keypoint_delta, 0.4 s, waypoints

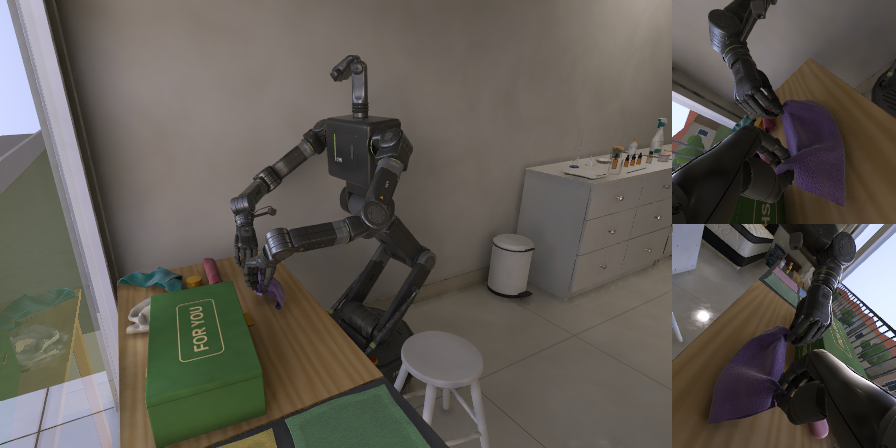R -300 620 1254, -2 99 -10, 28 -9 -96, 2, tips 15 45 122, 20 63 126, 3 59 125, -13 54 122, -27 56 109. L -239 622 1111, -16 99 0, 56 9 -82, 4, tips 16 -41 123, 24 -60 126, 4 -59 125, -13 -52 122, -27 -53 110. Base. Camera 1419, -1 35 94, 100 1 0

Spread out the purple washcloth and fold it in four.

R499453513511499481502497488t503521489i499479492m502492496r500500500l500500500 L496451485512501534513500523t502475488i497520492m500510496r500501500l500499500 B500500500
